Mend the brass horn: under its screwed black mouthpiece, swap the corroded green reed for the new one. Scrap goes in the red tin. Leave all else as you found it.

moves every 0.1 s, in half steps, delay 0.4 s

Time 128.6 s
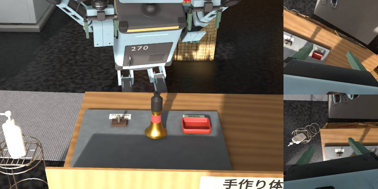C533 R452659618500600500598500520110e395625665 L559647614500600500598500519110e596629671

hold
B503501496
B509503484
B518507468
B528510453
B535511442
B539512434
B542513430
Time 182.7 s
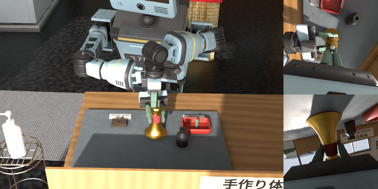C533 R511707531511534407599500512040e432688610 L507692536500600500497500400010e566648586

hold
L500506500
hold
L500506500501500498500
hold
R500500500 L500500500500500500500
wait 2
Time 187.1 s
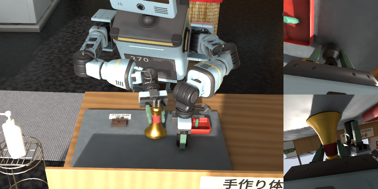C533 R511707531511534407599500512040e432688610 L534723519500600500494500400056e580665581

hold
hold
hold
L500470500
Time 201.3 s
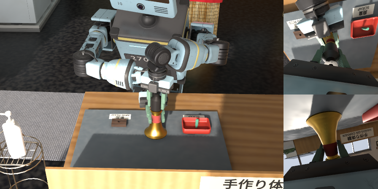C533 R511707531511534407599500512040e432688610 L510694536500600500586500450042e569659581

L500498500500500500510
hold
hold
hold
L500500500502482501500
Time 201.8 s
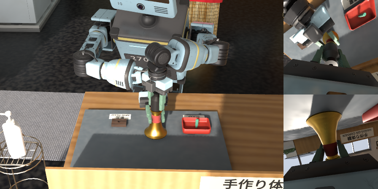C533 R511707531511534407599500512040e432688610 L510694536500600500571500430042e569660581

L500502500502436501500e500490503
L500502500500398500500e502478507
L500500500500382500500
L500498500500380500500
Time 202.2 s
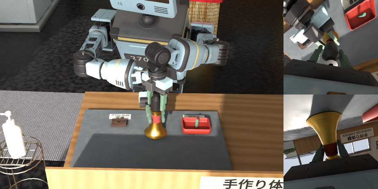C533 R511707531511534407599500512040e432688610 L510694536500600500571500430052e569660581

L500502500500380500500
L499500502500382500500e499486504
L500500500500380500500
L500498500500380500500
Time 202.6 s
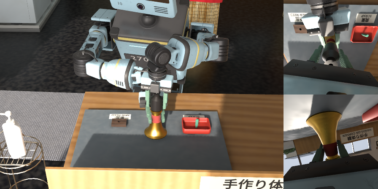C533 R511707531511534407599500512040e432688610 L509694536500600500599500487052e570657582

L500500500500380500500
L500500500500380500500e498486506
L500500500500380500500
L501500498500384500500
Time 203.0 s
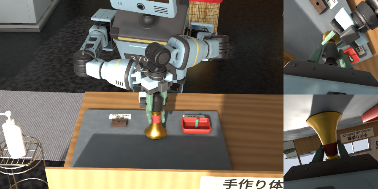C533 R511707531511534407599500512040e432688610 L509694536500600500572500569052e569654583

L501500498500388500500
L500500500500388500500
L500500500500386500500
L500500500500384500500
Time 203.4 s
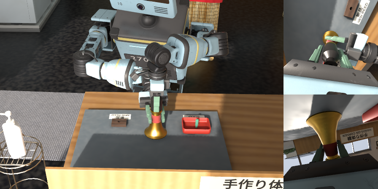C533 R511707531511534407599500512040e432688610 L509694536500600500490500600052e569652584

L502500501500382500500
L500500500500380500500
L500500500500380500500
L500500500500380500500e496482509
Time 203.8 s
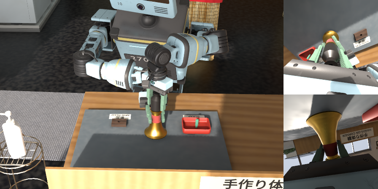C533 R511707531511534407599500512040e432688610 L509694536500600500419500559052e569650585

L499500502500380500500
L500500500500392500479
L500498500500436500500
L500500500500478500500
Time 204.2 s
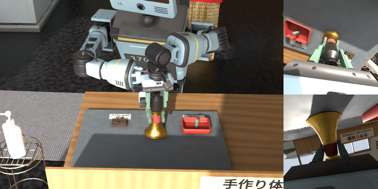C533 R511707531511534407599500512040e432688610 L509694536500600500404500474052e568648586

hold
L500500500502512501500
L500500500500554500500
L500500500500598500500
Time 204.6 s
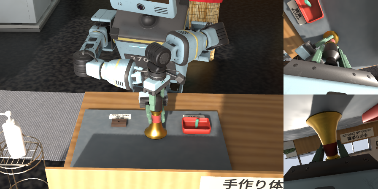C533 R511707531511534407599500512040e432688610 L509694536500600500445500416043e568645588

L500500500500616500500e505512494
L500500500500618500500
L500500500500620500500
L500500500500620500500
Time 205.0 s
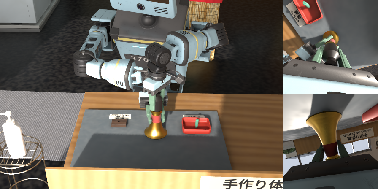C533 R511707531511534407599500512040e432688610 L509694536500600500433500426043e568646587

L500500500500620500500
L500500500500620500500e502508497
L500500500500620500500
L500500500500620500500
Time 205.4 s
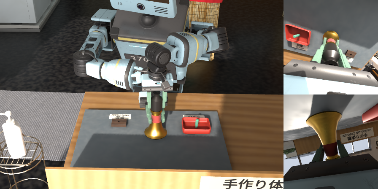C533 R511707531511534407599500512040e432688610 L509694536500600500400500505043e569649586

L500500500500620500500
L500500500500620500500
L500500500500620500500
L500500500500620500500e501506498
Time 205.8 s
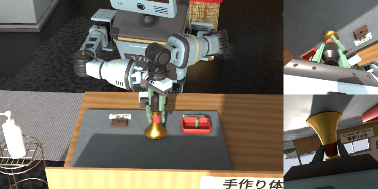C533 R511707531511534407599500512040e432688610 L509694536500600500451500587043e569652584

L500500500500620500500
L500500500500620500500
L500500500500620500500
L500500500500620500500
